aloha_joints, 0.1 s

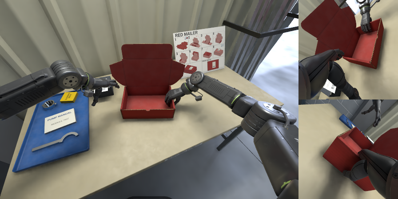R joints 68 31 -79 58 117 -65 -78, 585 -123 802, 0 10 -99, -3 99 10, 4, tips 13 32 104, 17 49 105, 3 49 104, -10 50 101, -23 59 92. L joints 73 60 -72 112 73 -60 16, 526 194 931, 2 1 -100, -81 59 -1, 81, tips 12 30 91, 17 -109 91, 3 -108 93, -11 -106 91, -25 -99 76. Torso joints 667. Base. Head 0 47. Camera 134 1 1336, 68 0 -73, 0 -100 0
[1.266, 1.056, -1.254, 1.959, 1.266, -1.039, 0.278, 1.00, 0.012, 0.030, 0.091, 0.017, -0.109, 0.091, 0.003, -0.108, 0.093, -0.011, -0.106, 0.091, -0.025, -0.099, 0.076, 1.189, 0.533, -1.375, 1.012, 2.039, -1.140, -1.366, 0.06, 0.013, 0.032, 0.104, 0.017, 0.049, 0.105, 0.003, 0.049, 0.104, -0.010, 0.050, 0.101, -0.023, 0.059, 0.092, 0.667, 0.000, 0.000, 0.000, 0.002, 0.822]

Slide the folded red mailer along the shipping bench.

[1.266, 1.059, -1.253, 1.960, 1.267, -1.039, 0.277, 1.00, 0.013, 0.031, 0.089, 0.017, -0.108, 0.091, 0.003, -0.109, 0.093, -0.011, -0.109, 0.090, -0.025, -0.103, 0.073, 1.188, 0.534, -1.374, 1.013, 2.040, -1.140, -1.366, 0.00, 0.014, 0.048, 0.097, 0.017, 0.040, 0.101, 0.004, 0.043, 0.102, -0.011, 0.048, 0.101, -0.022, 0.059, 0.092, 0.667, 0.000, 0.000, 0.000, -0.001, 0.822]
